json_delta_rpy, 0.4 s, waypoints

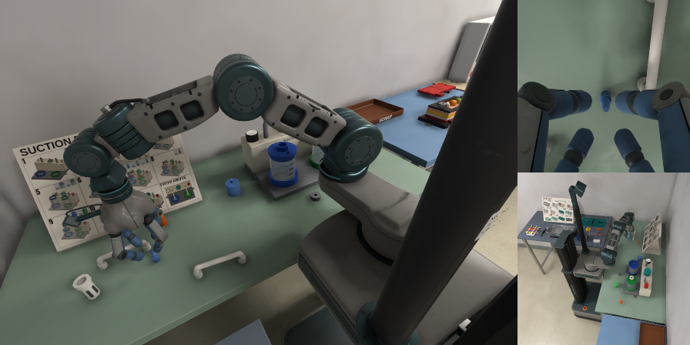R 339 497 74, 0 0 -100, 72 -70 0, 41, tips 0 -30 158, 29 0 157, 0 30 157, -29 0 157. Base. Camera -130 376 534, 75 -30 -59, -43 -90 -9

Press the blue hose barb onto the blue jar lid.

{"arm": {"position": {"x": 2.8, "y": -1.3, "z": -11.9}, "rotation": {"roll": 0.1, "pitch": -0.1, "yaw": 2.0}, "grip": 0.19, "thumb": {"thumb_x": 0.0, "thumb_y": 6.0, "thumb_z": 0.0}, "index": {"index_x": -5.0, "index_y": 0.0, "index_z": 0.0}, "middle": {"middle_x": 0.0, "middle_y": -4.0, "middle_z": 0.0}, "ring": {"ring_x": 5.0, "ring_y": 0.0, "ring_z": 0.0}}}
